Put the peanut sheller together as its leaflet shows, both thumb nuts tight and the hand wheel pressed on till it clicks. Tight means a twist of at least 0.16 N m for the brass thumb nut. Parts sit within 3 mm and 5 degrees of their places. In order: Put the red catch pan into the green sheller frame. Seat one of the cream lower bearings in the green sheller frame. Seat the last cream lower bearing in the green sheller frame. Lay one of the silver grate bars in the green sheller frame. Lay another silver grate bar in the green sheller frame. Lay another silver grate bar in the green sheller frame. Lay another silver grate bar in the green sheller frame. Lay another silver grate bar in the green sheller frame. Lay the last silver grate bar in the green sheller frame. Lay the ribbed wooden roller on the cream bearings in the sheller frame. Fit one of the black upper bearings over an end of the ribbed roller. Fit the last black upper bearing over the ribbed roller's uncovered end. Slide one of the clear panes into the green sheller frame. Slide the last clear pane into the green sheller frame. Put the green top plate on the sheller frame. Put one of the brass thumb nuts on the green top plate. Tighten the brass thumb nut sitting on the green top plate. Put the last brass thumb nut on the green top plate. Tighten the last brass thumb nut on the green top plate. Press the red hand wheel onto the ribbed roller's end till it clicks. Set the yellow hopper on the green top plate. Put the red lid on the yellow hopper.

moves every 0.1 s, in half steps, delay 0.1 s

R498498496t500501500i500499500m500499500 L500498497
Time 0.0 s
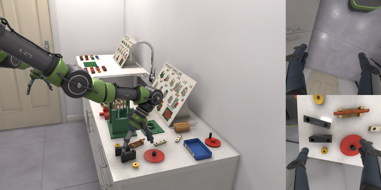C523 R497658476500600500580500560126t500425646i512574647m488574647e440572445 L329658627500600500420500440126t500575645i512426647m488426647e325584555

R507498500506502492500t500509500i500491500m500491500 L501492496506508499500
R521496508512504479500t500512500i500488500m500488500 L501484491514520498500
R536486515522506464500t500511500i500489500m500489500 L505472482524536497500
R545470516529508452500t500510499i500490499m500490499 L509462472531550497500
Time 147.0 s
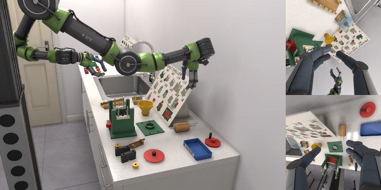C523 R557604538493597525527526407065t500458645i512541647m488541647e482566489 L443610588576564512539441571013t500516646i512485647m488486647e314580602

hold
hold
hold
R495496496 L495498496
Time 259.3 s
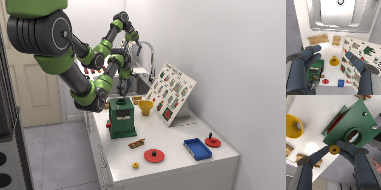C523 R477630557494600492454490412017t500483645i512516646m488518646e449599466 L483595640500600500596500527062t500540646i512461647m488461647e431589573

R497500495
R497492495
R497486495
R499480497t500517493i500486495m500484494
R499480497t500513495i500489496m500487495
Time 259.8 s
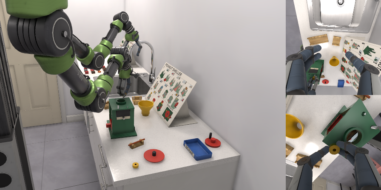C523 R476629556494599492454490412017t500483645i512516646m488518646e449599466 L483595640500600500596500528062t500540646i512461647m488461647e431589573

hold
hold
hold
hold
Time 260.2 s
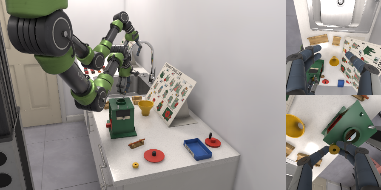C523 R476627556494599492454490412018t500482645i512516646m488518646e449598466 L483595640500600500596500527062t500540646i512461647m488461647e431589573

hold
R499502496498498499500
R499506496
R499510496
R499510497
R499510497
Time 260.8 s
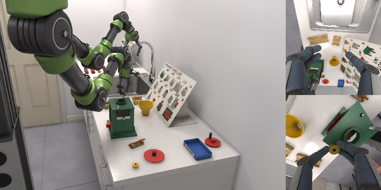C523 R477628556494599491454489412018t500482645i512516646m488518646e449598466 L483595640500600500596500527062t500540646i512461647m488461647e431589573

R499510497
R499510497
hold
Rt500514495m500486495
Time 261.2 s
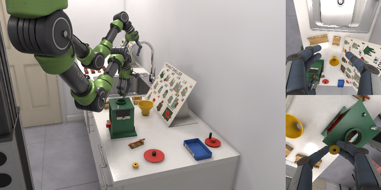C523 R477630556494599491454489412018t500482645i512516646m488518646e449599466 L483595640500600500596500527062t500540646i512461647m488461647e431589573

Rt500516494i500487495m500484495
Rt500518493i500485494m500483494
Rt500519492m500482493
Ri500484494
R497500495
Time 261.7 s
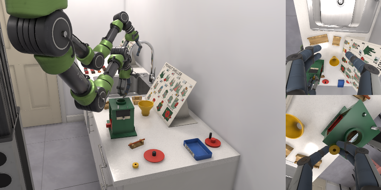C523 R477630556494599491454490412017t500483645i512516646m488518646e449599466 L483595640500600500596500527062t500540646i512461647m488461647e431589573

R497492495
R497484495
R499478497t500516494i500486495m500484494
R499478497t500513496i500489496m500487496
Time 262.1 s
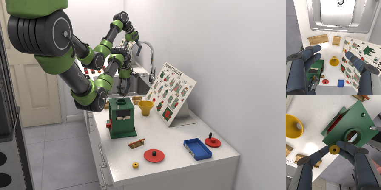C523 R477628556494599491454489412017t500483645i512516646m488518646e449598466 L483595640500600500596500528062t500540646i512461647m488461647e431589573

hold
hold
Rt500514495
hold
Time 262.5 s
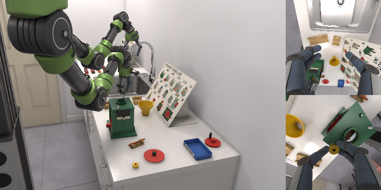C523 R477627556494599491454489412018t500482645i512516646m488518646e449598467 L483595640500600500596500527062t500540646i512461647m488461647e431589573

hold
R499500496
R499504496502502501500
R500508494
R499512496
R497512495
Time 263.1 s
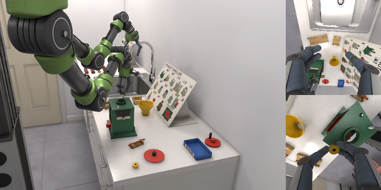C523 R477628556494599492454490412018t500482645i512516646m488518646e449599466 L483595640500600500596500527062t500540646i512461647m488461647e431589573

R497512497
R499510497
R499508497
Rt500515494m500486495
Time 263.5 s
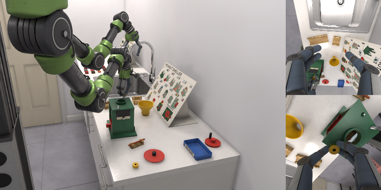C523 R477630556494599492454490412018t500482645i512516646m488518646e449599466 L483595640500600500596500527062t500540646i512461647m488461647e431589573

Rt500517493i500487495m500484494
Rt500519492i500485494m500483493
Rt500519492m500482493
hold
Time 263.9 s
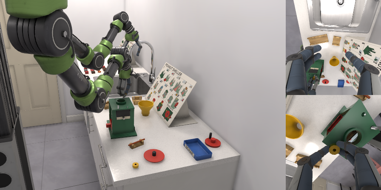C523 R477630556494599492454490412017t500483645i512516646m488518646e449599466 L483595640500600500596500527062t500540646i512461647m488461647e431589573

hold
R499496497
R499488497
R499482497
R498478499t500513495i500489496m500486495
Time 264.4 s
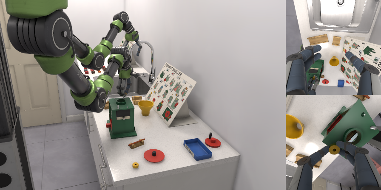C523 R477629556494599492454490412017t500483645i512516646m488518646e449599466 L483595640500600500596500527062t500540646i512461647m488461647e431589573

hold
R497490497
hold
hold
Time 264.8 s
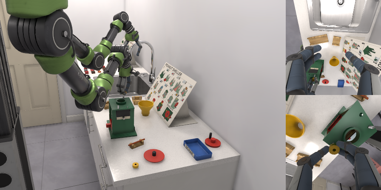C523 R476627556494599492454490412018t500482645i512516646m488518646e449598466 L483595640500600500596500528062t500540646i512461647m488461647e431589573

hold
R498500499
R498502499
R498506499499498497500
R499510497
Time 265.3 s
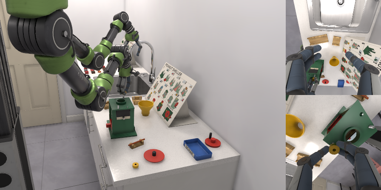C523 R476628557494599491454490412018t500482645i512516646m488518646e449598467 L483595640500600500596500527062t500540646i512461647m488461647e431589573

R499512497
R499512497500500500500
R499510497
R499508497
